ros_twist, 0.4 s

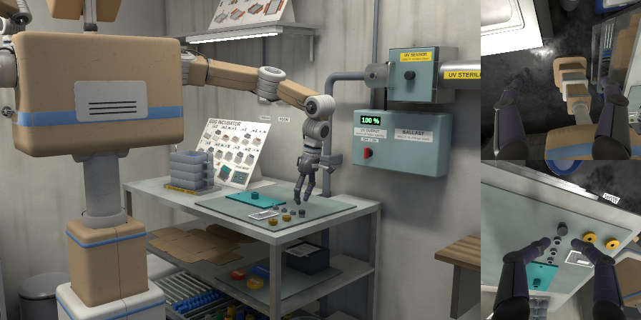R -213 -575 69, 18 6 -98, -32 95 0, 33, tips 0 -25 146, 0 24 146. L 430 124 398, 0 0 -100, -1 -100 0, 126, tips 0 75 146, 0 -74 147. Base. Camera -1263 429 458, 80 -58 -18, -59 -81 -1

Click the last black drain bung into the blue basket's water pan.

right_twist: {linear: {x: -0.003, y: 0.002, z: -0.024}, angular: {x: 0.01, y: 0.00, z: 0.00}}
right_gripper: {position: 0.033}
right_thumb: {thumb_x: 0.000, thumb_y: 0.000, thumb_z: 0.000}
right_index: {index_x: 0.000, index_y: 0.000, index_z: 0.000}
left_twist: {linear: {x: 0.001, y: 0.000, z: 0.000}, angular: {x: 0.00, y: 0.00, z: 0.00}}
left_gripper: {position: 0.126}
left_thumb: {thumb_x: 0.000, thumb_y: 0.000, thumb_z: 0.000}
left_index: {index_x: 0.000, index_y: 0.000, index_z: 0.000}
cmd_vel: {linear: {x: 0.000, y: 0.000}, angular: {z: 0.000}}
